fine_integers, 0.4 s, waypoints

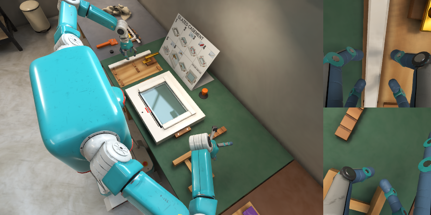R 442 -348 119, 47 -7 -88, -19 -98 -2, 16, tips 0 -14 123, 90 0 114, 0 15 123, -95 0 110. L 358 496 61, 9 -1 -100, 79 -60 7, 58, tips 0 36 123, 36 0 123, 0 -36 123, -36 0 123. Base. Camera 92 -493 967, 25 47 -85, 89 -46 1
44195,-34791,11899,30045,-3034,7700,1554,0,-1434,12295,9001,0,11382,0,1460,12345,-9506,0,10965,35834,49612,6099,27717,13777,1154,5800,0,3561,12299,3577,0,12269,0,-3579,12288,-3609,0,12283,0,0,0

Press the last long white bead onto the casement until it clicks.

44202,-34803,11894,30044,-3035,7698,1526,0,-1441,12294,9411,0,11015,0,1471,12342,-9554,0,10921,35612,50226,4896,28638,12726,136,5790,0,3641,12294,3594,0,12257,0,-3641,12287,-3623,0,12282,-2,0,0
